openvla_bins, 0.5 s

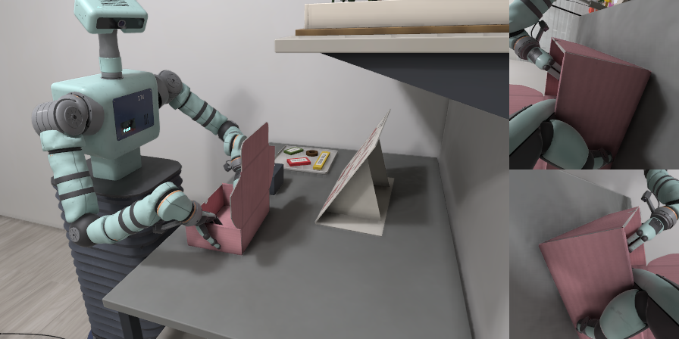R -94 197 972, 49 86 15, 34 -35 87, 4, tips 13 28 104, 17 45 105, 4 45 105. L -13 109 1173, 51 84 18, 32 -38 87, 4, tips 13 -28 104, 19 -44 105, 4 -45 105. Base. Camera 578, -3 -92 -39

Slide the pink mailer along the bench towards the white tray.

128 128 128 128 128 128 39 126 108 136 129 140 132 128 137 130 128 128 128 128 128 128 39 127 147 135 129 115 132 128 120 131 128 128 128
